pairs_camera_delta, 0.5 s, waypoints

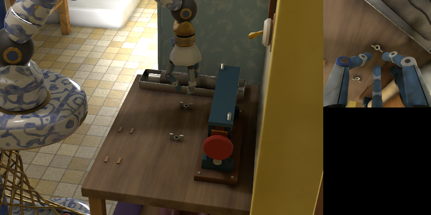R 75 -61 1485, 5 84 54, 98 6 -19, 28, tips 0 -22 146, 19 11 147, -19 11 146. Base. Camera 840, 0 -84 -55

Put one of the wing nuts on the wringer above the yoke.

position x=-5 y=+21 z=+24 rotation rx=+0.4 ry=+2.7 rz=+1.6 grip=+1 index index_x=+1 index_y=+0 index_z=+0 middle middle_x=+0 middle_y=+0 middle_z=+1
